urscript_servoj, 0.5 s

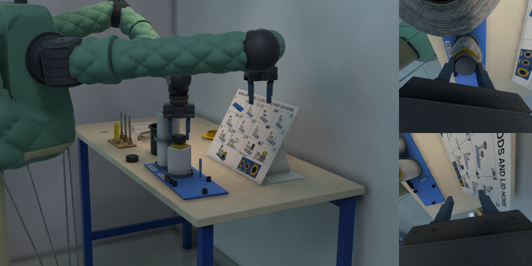R joints 99 52 -99 101 -86 87 -23, 801 -300 282, 0 0 -100, 95 -32 0, 58. L joints 102 13 -114 115 91 -66 152, 573 -125 151, 0 0 -100, 80 -60 0, 48. Torso joints 682. Base. Camera -720 -1828 697, 61 75 -24, 78 -63 0
servoj([1.7208, 0.9042, -1.7205, 1.7597, -1.4964, 1.5185, -0.3977]) # right
rq_move(120) # right
servoj([1.7879, 0.2296, -1.9975, 2.0122, 1.5961, -1.1471, 2.6608]) # left
rq_move(143) # left
set_torso([0.682])
set_base([0.000, 0.000, 0.0000])

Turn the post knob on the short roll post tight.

servoj([1.7731, 0.2358, -1.9826, 2.0119, 1.5871, -1.1639, 1.5252]) # left
rq_move(165) # left
set_base([0.000, 0.000, 0.0003])
